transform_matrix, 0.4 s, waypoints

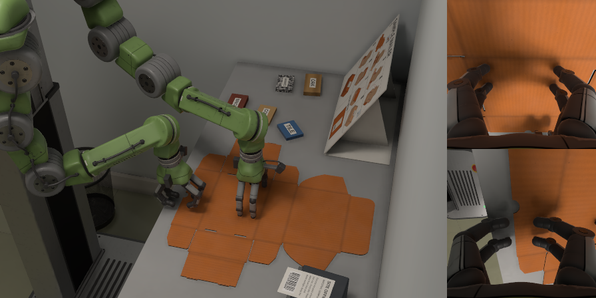R 367 -42 12, 15 0 -99, 99 1 15, 35, tips 18 -25 131, 18 26 131, -18 25 131, -18 -25 131. L 548 20 17, 1 0 -100, 0 -100 0, 106, tips 18 61 146, 18 -61 146, -18 -62 146, -18 62 147. Base. Camera 876 -1179 1253, -24 72 -65, 96 28 -4
right matrix: -0.014 0.988 0.153 0.367 1.000 0.014 0.002 -0.042 -0.001 0.153 -0.988 0.012; gripper: 0.035; thumb: 0.018 -0.025 0.131; index: 0.018 0.026 0.131; middle: -0.018 0.025 0.131; ring: -0.018 -0.025 0.131
left matrix: 1.000 -0.003 0.011 0.548 -0.003 -1.000 -0.005 0.020 0.011 0.005 -1.000 0.017; gripper: 0.106; thumb: 0.018 0.061 0.146; index: 0.018 -0.061 0.146; middle: -0.018 -0.062 0.146; ring: -0.018 0.062 0.147
base: 0.000 0.000 0.000

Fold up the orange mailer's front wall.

right matrix: -0.014 0.988 0.151 0.371 1.000 0.014 0.002 -0.043 0.000 0.151 -0.988 0.002; gripper: 0.034; index: 0.018 0.025 0.131
left matrix: 1.000 0.000 0.001 0.539 0.000 -1.000 0.001 0.022 0.001 -0.001 -1.000 -0.006; gripper: 0.104; index: 0.018 -0.058 0.147; middle: -0.018 -0.044 0.150; ring: -0.018 0.048 0.150
